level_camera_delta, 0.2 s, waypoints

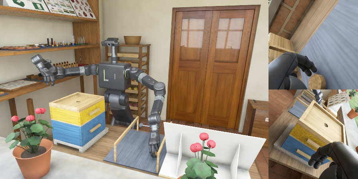R -687 399 1529, 0 100 0, 87 0 -49, 36, tips 15 21 124, 23 72 126, 7 72 125, -10 41 66, -21 39 59. L 147 752 1112, 26 96 -10, 34 0 94, 54, tips 15 -13 125, 23 -81 126, 6 -81 126, -10 -40 66, -22 -39 60. Base. Camera 785, 0 27 96, 100 -1 0

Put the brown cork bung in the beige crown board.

R501501501500499499501t500500500i500501500m500500500r500500499l500500500 L500499500501500501489t500493500i500505500m500506500r500500500l500500500 B501500500
